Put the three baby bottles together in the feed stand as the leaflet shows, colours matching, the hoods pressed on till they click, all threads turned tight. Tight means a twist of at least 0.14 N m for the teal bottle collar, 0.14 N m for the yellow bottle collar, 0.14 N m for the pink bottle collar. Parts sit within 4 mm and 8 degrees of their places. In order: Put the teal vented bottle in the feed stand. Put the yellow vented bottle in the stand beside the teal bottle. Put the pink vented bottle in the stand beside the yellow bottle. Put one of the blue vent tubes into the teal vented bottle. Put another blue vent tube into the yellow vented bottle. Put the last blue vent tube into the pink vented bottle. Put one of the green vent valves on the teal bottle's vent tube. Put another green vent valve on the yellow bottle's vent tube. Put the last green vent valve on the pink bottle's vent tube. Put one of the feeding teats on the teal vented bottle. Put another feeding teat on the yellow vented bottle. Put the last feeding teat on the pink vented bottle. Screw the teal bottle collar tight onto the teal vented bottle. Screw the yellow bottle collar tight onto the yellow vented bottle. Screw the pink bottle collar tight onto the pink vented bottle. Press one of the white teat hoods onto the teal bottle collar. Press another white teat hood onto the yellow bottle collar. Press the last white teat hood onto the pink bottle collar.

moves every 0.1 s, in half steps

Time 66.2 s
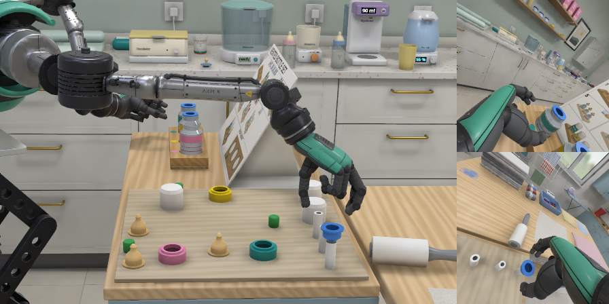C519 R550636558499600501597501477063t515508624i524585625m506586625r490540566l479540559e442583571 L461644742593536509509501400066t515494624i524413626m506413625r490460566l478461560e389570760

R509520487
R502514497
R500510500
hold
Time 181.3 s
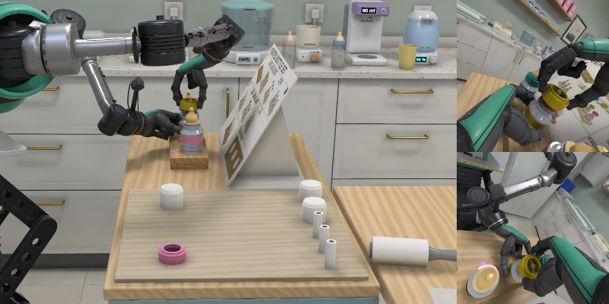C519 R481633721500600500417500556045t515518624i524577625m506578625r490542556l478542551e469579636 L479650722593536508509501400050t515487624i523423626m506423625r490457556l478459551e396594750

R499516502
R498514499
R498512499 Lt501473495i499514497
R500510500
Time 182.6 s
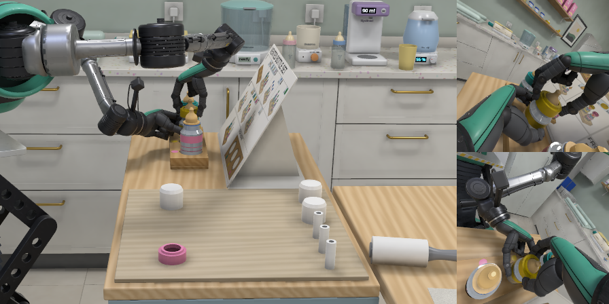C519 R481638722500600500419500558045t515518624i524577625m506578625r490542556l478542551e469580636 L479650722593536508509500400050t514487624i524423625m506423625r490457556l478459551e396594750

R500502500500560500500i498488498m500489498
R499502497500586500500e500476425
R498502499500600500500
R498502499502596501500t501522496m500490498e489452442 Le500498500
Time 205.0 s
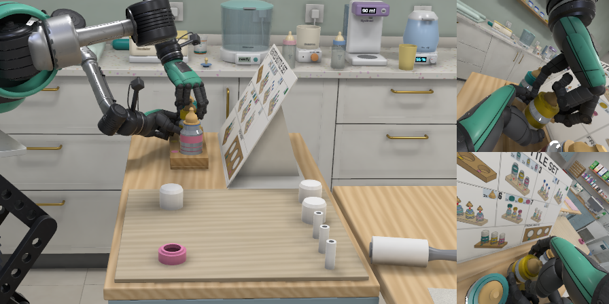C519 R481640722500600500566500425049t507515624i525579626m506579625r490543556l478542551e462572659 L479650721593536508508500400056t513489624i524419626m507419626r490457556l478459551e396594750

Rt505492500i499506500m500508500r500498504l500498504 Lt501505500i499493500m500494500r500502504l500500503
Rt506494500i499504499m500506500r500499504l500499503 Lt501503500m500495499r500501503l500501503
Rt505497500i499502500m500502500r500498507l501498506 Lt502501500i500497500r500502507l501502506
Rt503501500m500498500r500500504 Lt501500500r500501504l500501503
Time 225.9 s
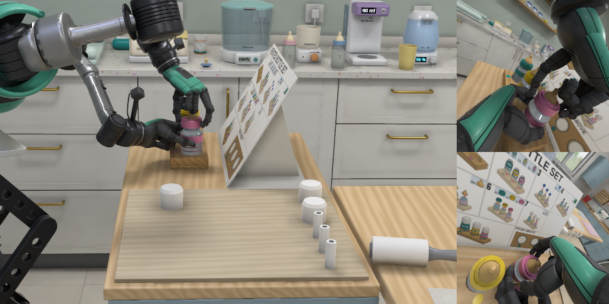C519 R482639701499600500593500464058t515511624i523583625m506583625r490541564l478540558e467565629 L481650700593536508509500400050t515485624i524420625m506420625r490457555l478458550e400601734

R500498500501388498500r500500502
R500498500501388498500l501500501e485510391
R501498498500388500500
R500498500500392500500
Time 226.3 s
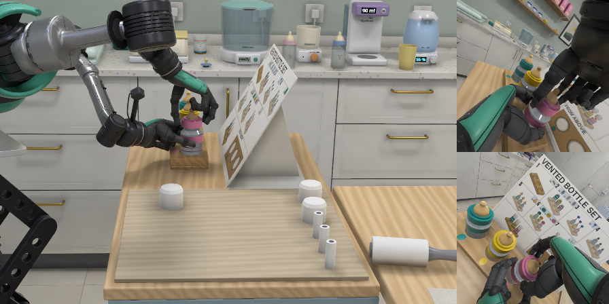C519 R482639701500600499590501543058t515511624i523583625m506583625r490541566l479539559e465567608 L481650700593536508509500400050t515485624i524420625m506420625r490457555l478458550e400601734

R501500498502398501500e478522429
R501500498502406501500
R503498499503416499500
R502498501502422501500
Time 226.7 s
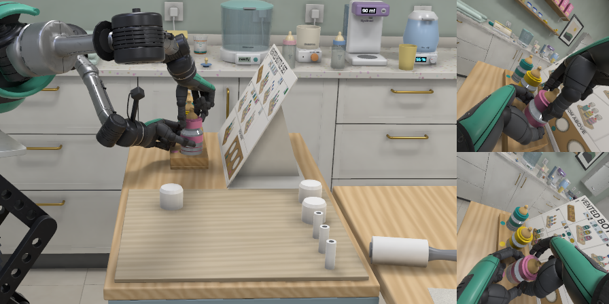C519 R482639700500600499543501590058t515511624i523583625m506583625r490541566l479539559e461570597 L481650700593536508509500400050t515485624i524420625m506420625r490457555l478458550e400601734

R502498501502422501500
R502498501502422501500
R503500499502420501500
R502500501502412501500
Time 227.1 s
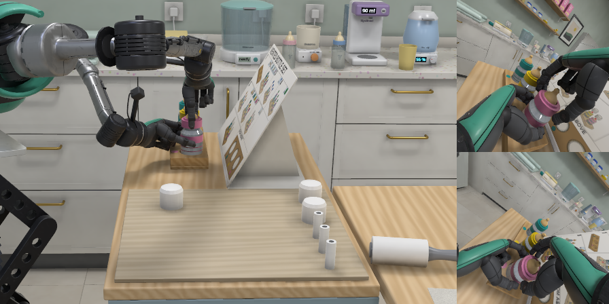C519 R483639700501600499489501599058t515511624i523583625m506583625r490541566l479539559e463574599 L481650700593536508509500400050t515485624i524420625m506420625r490457555l478458550e400601734

R499500502499402502500
R499500502499394502500e527512578
R499500502500390500500
R499498502500388500500
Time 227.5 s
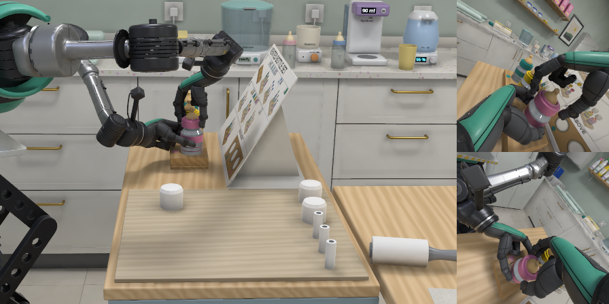C519 R483639701501600500425500566058t515511624i523583625m506583625r490541566l479539559e468577613 L481650700593536508509500400050t515485624i524420625m506420625r490457555l478458550e400601734

R499500502497386501500e513506613
R500500500497386501500
R500500500498388499500e499500605
R500500500498400499500
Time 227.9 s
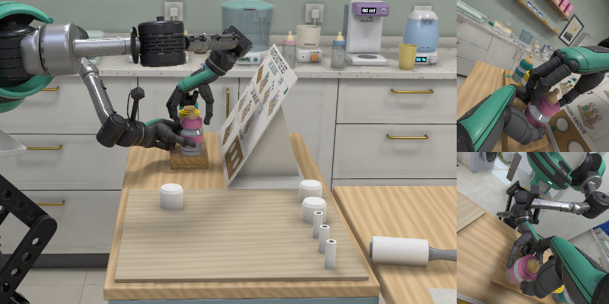C519 R482639701500600501400500491058t515511624i523583625m506583625r490541566l479539559e469578634 L481650700593536508509500400050t515485624i524420625m506420625r490457555l478458550e400601734

R500498500497414498500
R498500499497444498500e492490540
R500500500497476498500
hold
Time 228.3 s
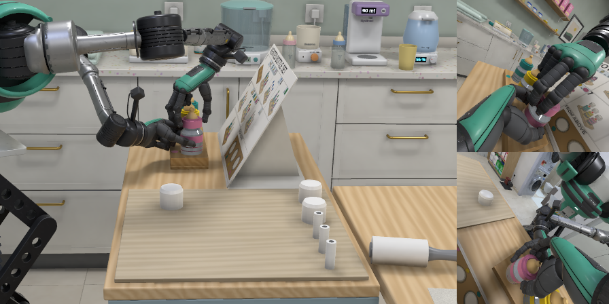C519 R482639701500600501413500451058t515511624i523583625m506583625r490541566l479539559e468577643 L481650700593536508509500400050t515485624i524420625m506420625r490457555l478458550e400601734

hold
hold
hold
R498500499t500504500i500496500m500497500
Rt500510500i500490500m500491500
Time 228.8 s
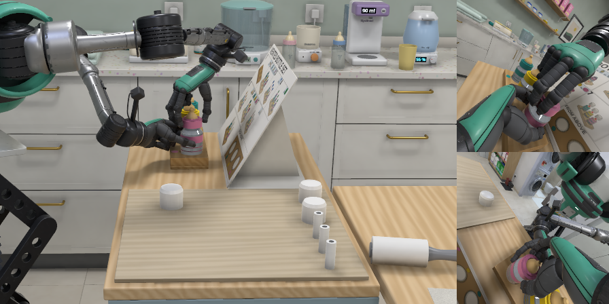C519 R482639701500600500413500451054t515512624i523580625m506582625r490541566l479539559e468577644 L481650700593536508509500400050t515485624i524420625m506420625r490457555l478458550e400601734

Rt500503500i500499500m500499500
R500500500t500508499i500497500m500497500r500500499l500500499
Rt501516498i499493499m500495499r500500497l500500497
R500500500500504500500t501521496i499490498m500491498
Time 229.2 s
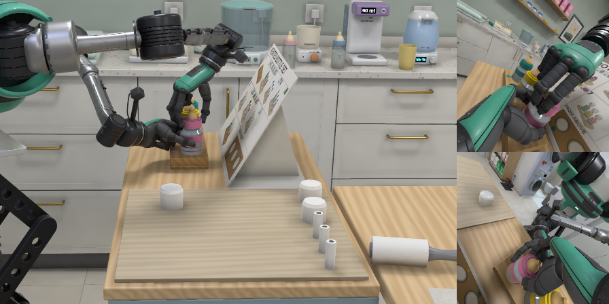C519 R482639701500600500413500451046t515517624i524578625m506578625r490541564l479539557e468577643 L481650700593536508509500400050t515485624i524420625m506420625r490457555l478458550e400601734

R500500500500530500500i499490498r500500497
R500500500500562500500t502521495i499487498m500490498r500500497l501501498
R499500497500590500500l501501498
R499500497502604501500t502521496r500500497l501501498e507502411
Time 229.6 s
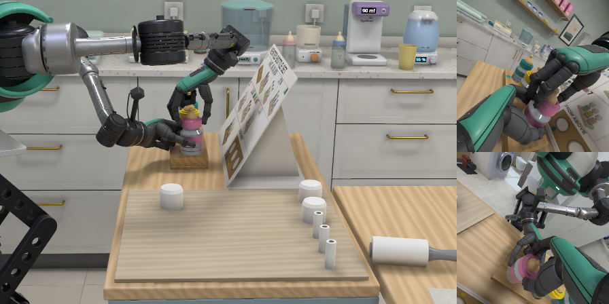C519 R482639701501600499400501498045t515518624i524577625m506577625r490541561l479540555e469579636 L481650700593536508508500400050t515485624i524420625m506420625r490457555l478458550e400601734

R499500497502612501500l500500498
R500500500502614501500r500501497l500500498e494494392
R500500500503614499500
R498500499503612499500t503523495r500501498l500501498e479488396
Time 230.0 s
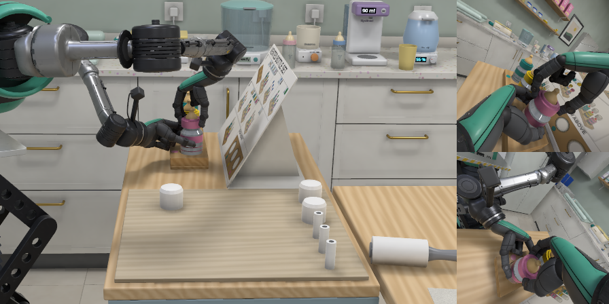C519 R483639701501600499429501571045t514517624i524577625m506576625r490541558l479541552e468578615 L481650700593536508508500400050t515485624i524420625m506420625r490457555l478458550e400601734

R498500499502610501500
R498500499502608501500
R497500501503598499500r500501499e473478443
R497500501501586498500
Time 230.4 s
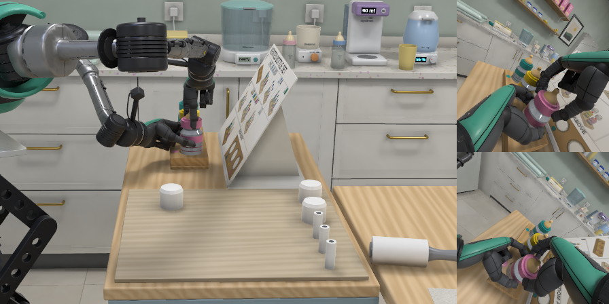C519 R483639700500600500495500600045t514517624i524577625m506576625r490542556l478541551e463574599 L481650700593536508509500400050t515485624i524420625m506420625r490457555l478458550e400601734

R497500501501578498500e487484477
R499500502500578500500e496510485
R499500502500580500500e502524494
R500500500501584498500t505523495r500501499e509528508 Le500504500
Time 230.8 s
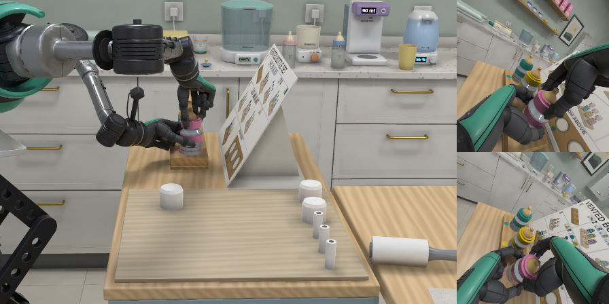C519 R482639700499600500549501587045t514517624i524577625m506576625r490542556l478541551e462575596 L481650700593536508509500400050t516485624i524420625m506420625r490457555l478458550e400601734

R502500501499596497500
R501500503499608497500
R498500503499614497500
R498500503501614498500
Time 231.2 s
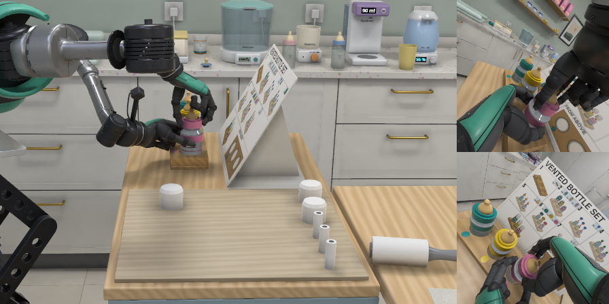C519 R482639700499600501596500529045t515517624i524577625m506576625r490543556l478541551e466576606 L481650700593536508509500400050t516484624i524420625m506420625r490457555l478458550e400601734

R501500503500614500500e523488612
R501500503497612501500e515482614
R501500503497612501500
R498500503497608501500e499482598
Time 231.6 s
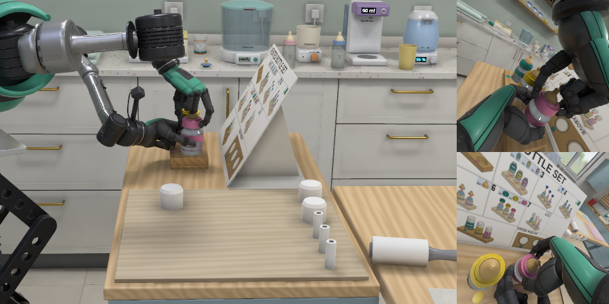C519 R483639701499600501587501451045t515517624i524577625m506576625r490543556l478541551e469574627 L481650700593536508509500400050t516485624i524420625m506420625r490457555l478458550e400601734

R497502501497594501500e492468586
R499500502497572501500e485460565
R501498503498540499500
hold
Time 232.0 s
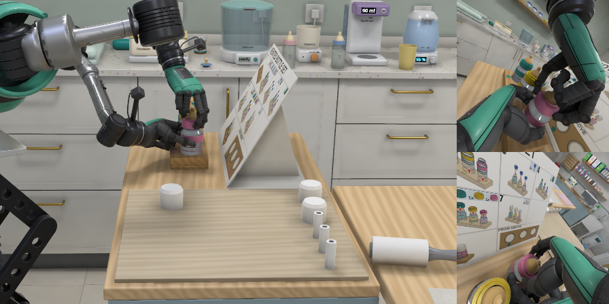C519 R482639701501600500559500419045t516518624i524577625m506576625r490543556l478541551e467568640 L481650700593536508509500400050t516484624i524420625m506420625r490457555l478458550e400601734

R500500500
hold
Rt502514498i499492499m500494499
R502498501t500503500i500498500m500499500
Rt500499500i500501500m500501500
R500498500t500499500i500501500m500501500
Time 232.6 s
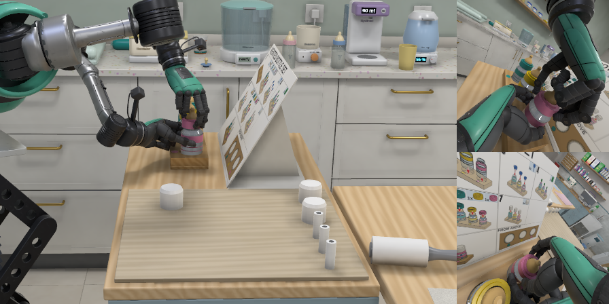C519 R483639701500600500559500419048t515516624i524579625m506578625r490543556l478541551e467568640 L481650700593536508509500400050t516485624i524420625m506420625r490457555l478458550e400601734

Rt500499500i500502500m500502500
Rt501498500i500502500m500502500
Rt500494500i500505500m500505500r500499502l500499501
Rt500495500i500503500r500496503l501497503
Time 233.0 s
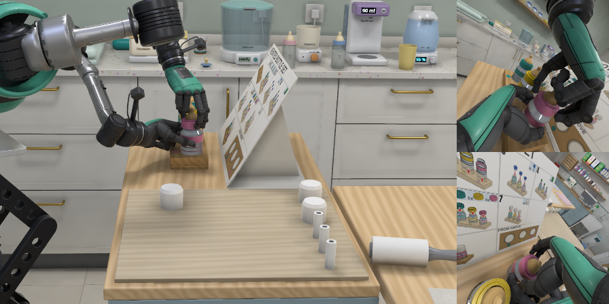C519 R482639701500600500559500420056t516512624i524583625m506582625r490542557l478541552e467568640 L481650700593536508509500400050t515485624i524420625m506420625r490457555l478458550e400601734

R500500500500492500500t499497500i500501500m500502500r500498506l500498505
R500500500500466500500r500499504l500499503
R500498500500438500500r500500503l500500502
R498498499500412500500r500500502l501500502e501482438
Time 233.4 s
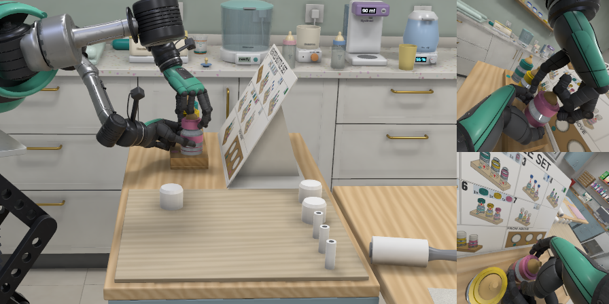C519 R483639701500600500581500441058t515510624i524583625m506583625r490540562l478539556e468567636 L481650700593536508509500400050t515485624i524420625m506420625r490457555l478458550e400601734

R498498499500400500500r500500502
R498498499500394500500r500500502e496492410
R498500499500394500500r500500502l500500502
R500498500501394498500r500500502
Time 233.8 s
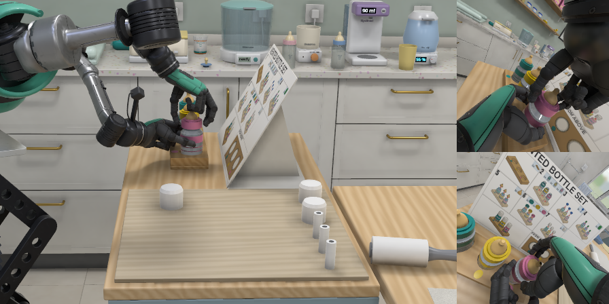C519 R482639701499600499599501513058t515510624i524583625m506583625r490540564l479539558e467566618 L481650700593536508509500400050t515485624i524420625m506420625r490457555l478458550e400601734

R501498498501394498500r500500502e480518397 Lt501478496i499511499m500512497
R501498498500394500500l500500501
R498500499500396500500
R500500500502406501500e481514446
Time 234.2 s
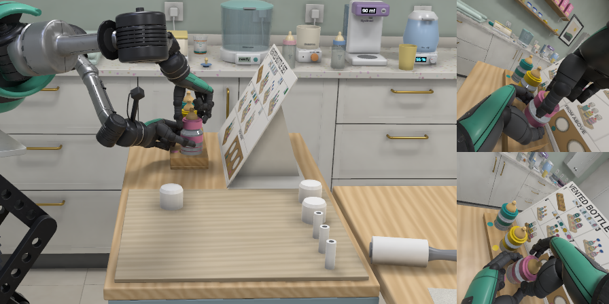C519 R482639701500600498564501577058t515510624i524583625m506583625r490540566l479539559e463570600 L481650700593536508509500400050t515485624i524420625m506420625r490457555l478458550e400601734

R503500499502414501500
R503498499502418501500
R502498501502420501500
R502498501502422501500
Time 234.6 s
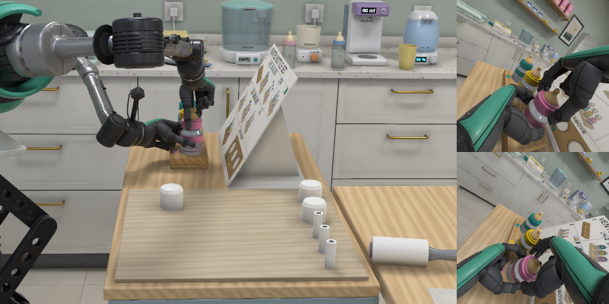C519 R482639701501600499510501599058t515510624i524583625m506583625r490540566l479539559e462572597 L481650700593536508509500400050t515485624i524420625m506420625r490457555l478458550e400601734

R502500501502418501500
R500500500501410503500
R500500500501404503500
R500500500499398502500
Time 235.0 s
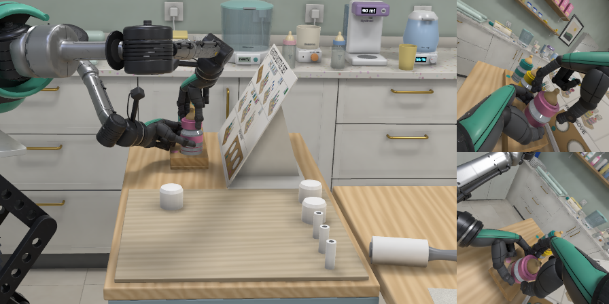C519 R483639700500600500448500585058t515510624i524583625m506583625r490540566l479539559e465576604 L481650700593536508509500400050t515485624i524420625m506420625r490457555l478458550e400601734

R499500502500394500500e524508589
R499498502500392500500
R499498502499394502500
R499502502497394501500e506504605
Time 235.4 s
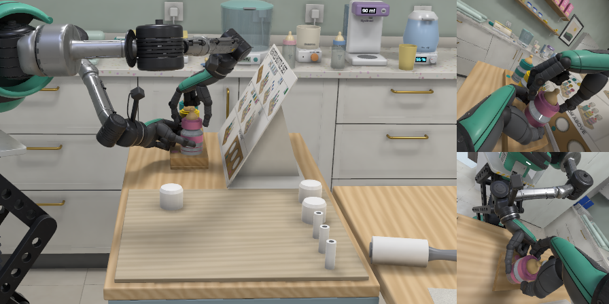C519 R482639701500600501403499526058t515510624i524583625m506583625r490540566l479539559e469579623 L481650700593536508509500400050t515485624i524420625m506420625r490457555l478458550e400601734

R499502502498392499500
R500498500497392498500
R500500500497404498500e490494575
R500498500497420498500
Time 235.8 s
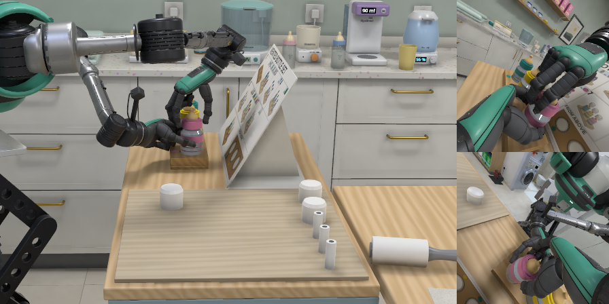C519 R482639701500600501410500456058t515510624i524583625m506583625r490540566l479539559e469579641 L481650700593536508509500400050t515485624i524420625m506420625r490457555l478458550e400601734

R501498498497446498500
R500500500498474499500
R500500500
hold
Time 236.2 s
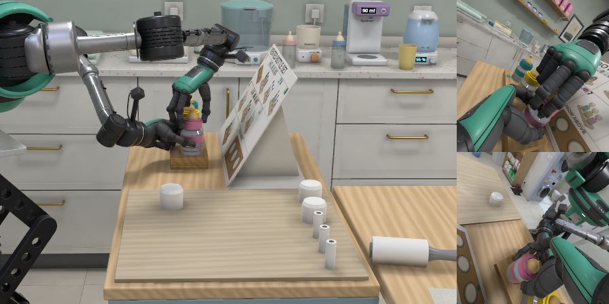C519 R482639701500600500420500441058t515510624i524583625m506583625r490540566l479539559e468578645 L481650700593536508509500400050t515485624i524420625m506420625r490457555l478458550e400601734

Rt500501500
Rt500506500i500494500m501494500
R500500500t500511500i500489500m501489500 Lt503478496
R500502500t500508500i500496500m500497500r500500499
Rt501516497i499493499m499495498r500500497l501501498
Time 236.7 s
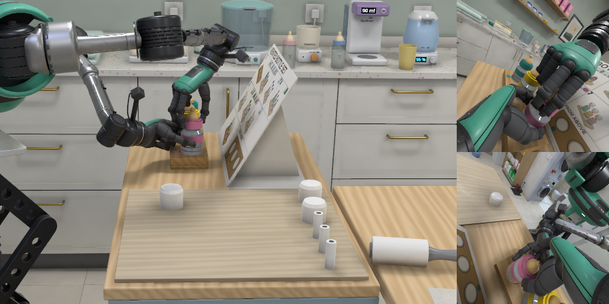C519 R482639701500600500420500441047t515515625i524577626m507577625r490540566l479539559e468578645 L481650700593536508509500400050t516485624i524420625m506420625r490457555l478458550e400601734

Rt502527494i499489498m499490497
Rt503527494i499487498m500488497r500500497l501500497
R498500499500520500500t503528493i499483497m500485496r500500497l500500498
R498500499500550500500l500500498e507502476
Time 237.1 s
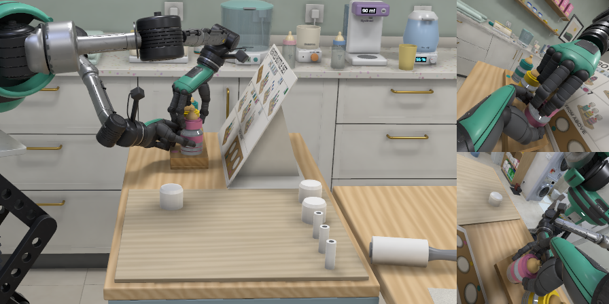C519 R482639701500600500417500445044t514518624i524577625m506576625r491540562l479539556e468578644 L481650700593536508509500400050t516485624i524420625m507420625r490457555l478458550e400601734

R501500498500578500500i498484497r500500497l500500498
R501500498500598500500m500487497l500501498e510502432
R501500498502610501500t503529492r500500497l500501498
R499500497502612501500e502496397
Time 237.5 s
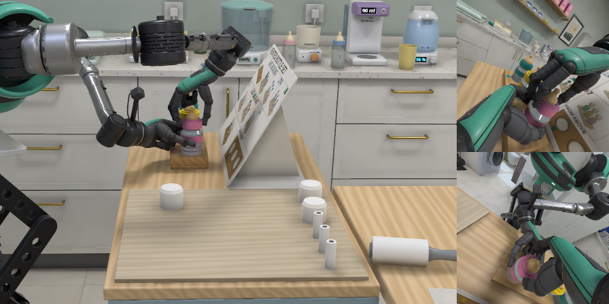C519 R483639701501600499400501506044t514517624i524577625m507576625r491540559l479540554e470579631 L481650700593536508508500400050t516485624i524420625m506420625r490457555l478458550e400601734

R499500497502612501500r499501498l500501498
R498500499502612501500
R498500499503614499500e480490397
R498500499503614499500t505529493r500501499l500501499
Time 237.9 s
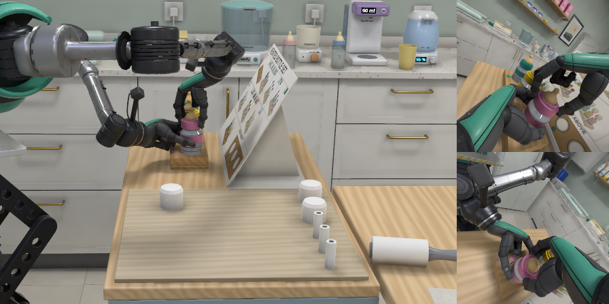C519 R483640701501600499435501576044t514518624i524577625m507576625r490541557l478541552e467577610 L481650700593536508509500400050t516485624i524420625m506420625r490457555l478458550e400601734

R498500499503606499500
R497500501503594499500e475484444
R497500501503584499500r500502499
R497500501502580501500
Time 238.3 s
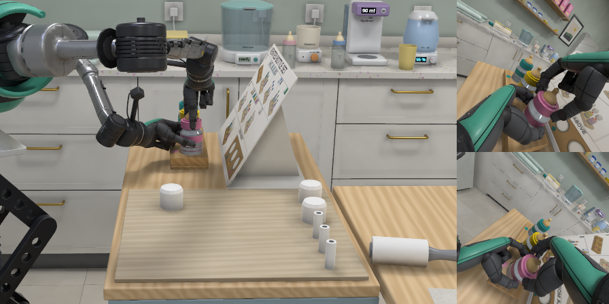C519 R483640700500600499499501600044t514517624i524577625m507576625r490542556l478542551e462574598 L481650700593536508509500400050t516485624i524420625m506420625r490457555l478458550e400601734

R497500501502578501500
R499500502500578500500
R499502502501582498500
R498500503501588498500
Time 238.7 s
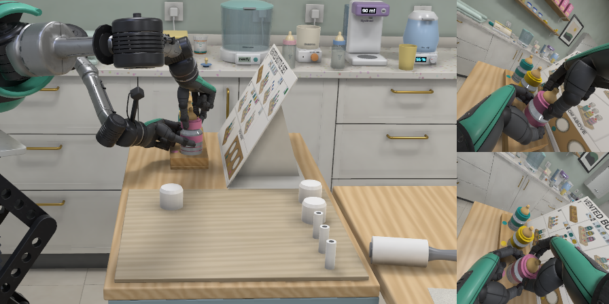C519 R483640700499600500553501585044t514517624i524577625m507576625r490543556l478542551e462572597 L481650700593536508509500400050t516485624i524420625m506420625r490457555l478458550e400601734

R498500503501594498500e518482548
R499500504500602500500
R501500503498600499500
R501500503498586499500e518482584 Lt501478496
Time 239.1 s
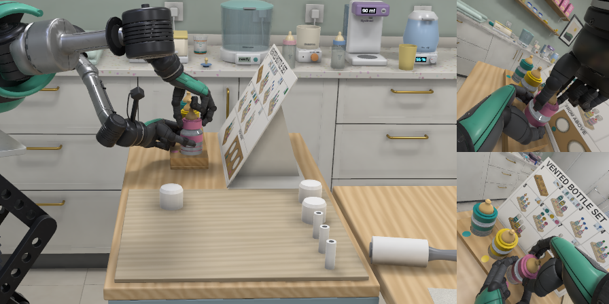C519 R483640700499600500595501532044t514517624i524577625m507576625r490543556l478542551e466569609 L481650700593536508509500400050t516485624i524420625m506420625r490457555l478458550e400601734

R499500502498568499500
R499500502498554499500
R499500502498546499500
R499500502500544500500t508529493m499486496
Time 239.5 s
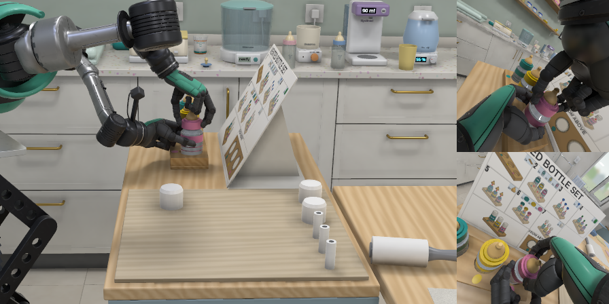C519 R482640700500600500600500490044t513518624i524577625m507576625r490543556l478542551e468567621 L481650700593536508509500400050t516485624i524420625m506420625r490457555l478458550e400601735

R499500502500542500500e501496544
R499500502500542500500
R499500502500544500500 L500498500500500500500
R499500502500544500500t509529493
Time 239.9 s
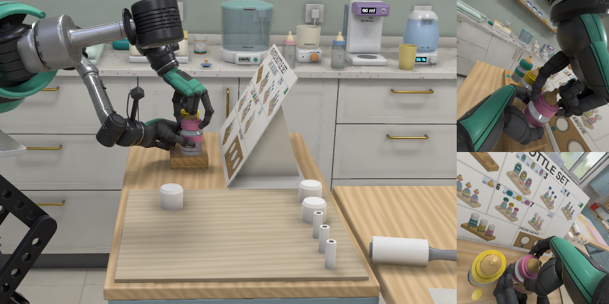C519 R482640701500600501592500461044t510518624i524576625m507577625r490543556l478542551e468567629 L481650700593536507508500400050t514484624i524420625m507420626r490457555l478458550e400601735

R500500500498544499500
R500500500500544500500t514529493
R500500500500536500500 Lt505479496m499514496
Rt517530492i497486497
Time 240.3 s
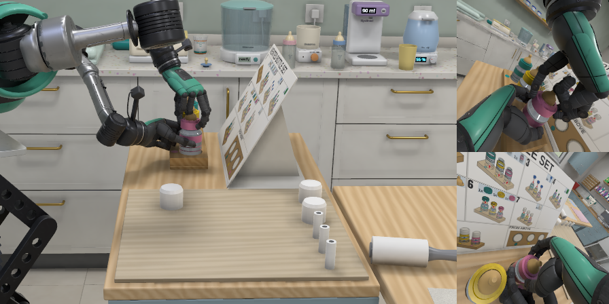C519 R482640701500600501578500438044t509517624i525575625m507576625r490543556l478542551e468569635 L482650700593536507507500400049t514484624i524421626m507419626r490457555l478458550e400601735

hold
R503500499500504500500
Rt517530492i497486497
hold
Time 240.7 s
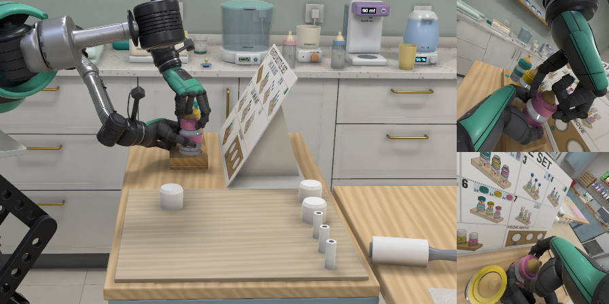C519 R482640701500600500577500436044t510517624i525575625m507576625r490543556l478542551e468569635 L482650700593536506507500400048t514483624i524421626m507419626r490457555l478458550e400601735

Rt509516498i498493499m499493498 L494500498t502490499i499505500m499507498
Rt499500500i501500500m500500501 Lt499500500i500501500m500501500
R503498499t500499500i500501500m500501500 L495500497t500501500i500499500m500499500
Rt501499500i500502500m500502500 Lt500502500i500499500m500499500
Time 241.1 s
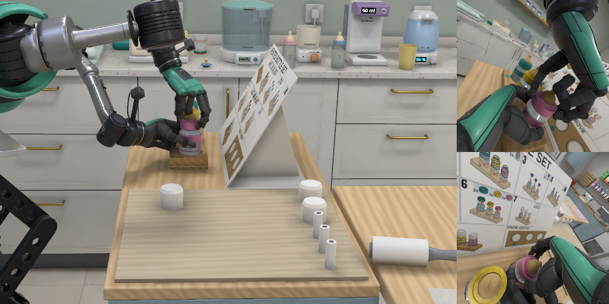C519 R482640701500600500576500435047t508515624i525576625m507577626r490543556l478542551e468569635 L482650700593535507507500400052t514485624i524419626m507417626r490457555l478458550e400601735

Rt502499500i500503500m500503500 Lt500502500i500498500m500498500
Rt501499500i500503500m500503500 Lt500502500i500498500m500498500
Rt503493500i500506500m500506500r500498504l501498502 L498498499t500507500i500494499m500495499r500501504l500502503
R500488500t503495500i499505500m500506500l500498503e497488501 L488494499
